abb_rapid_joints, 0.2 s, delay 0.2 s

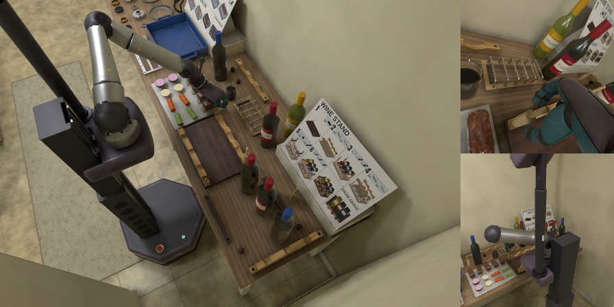R joints -76 71 -60 113 60 21 33, 490 106 138, 2 0 -100, 71 -71 1, 42, tips 15 18 124, 24 75 126, 7 75 126, -10 40 66, -22 39 59. Torso joints 871. Base. Camera 165 -731 1255, 20 44 -87, 89 -45 -2
MoveAbsJ [-75.6,71.4,-60.5,113.5,60.4,20.6,33.2], vmax, fine, tool0;
g_MoveTo 42.0;
Set_thumb [14.9,18.1,124.2];
Set_index [24.0,74.8,125.8];
Set_middle [6.6,75.5,125.6];
Set_ring [-9.6,40.2,65.6];
Set_little [-21.7,39.2,59.5];
Set_torso [871.4];
Set_base [0.0,0.0,0.0];

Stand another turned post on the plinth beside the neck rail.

MoveAbsJ [-81.0,65.6,-71.7,114.0,51.8,29.8,34.0], vmax, fine, tool0;
g_MoveTo 42.2;
Set_thumb [15.0,18.3,124.2];
Set_index [23.9,74.8,125.7];
Set_middle [6.6,75.6,125.5];
Set_ring [-9.6,40.6,65.9];
Set_little [-21.6,39.2,59.6];
Set_base [0.0,-0.1,0.0];
